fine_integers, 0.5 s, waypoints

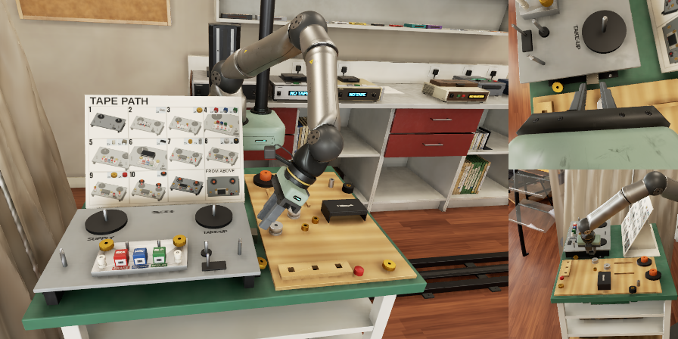R 619 38 61, -2 -52 -85, -100 5 -1, 25. Base. Camera 1234 -108 509, -88 17 -45, 16 99 5
61890,3810,6118,18552,-19641,5306,2507,0,0,0

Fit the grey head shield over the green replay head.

62018,3210,5229,18537,-19838,5061,4028,0,21,0
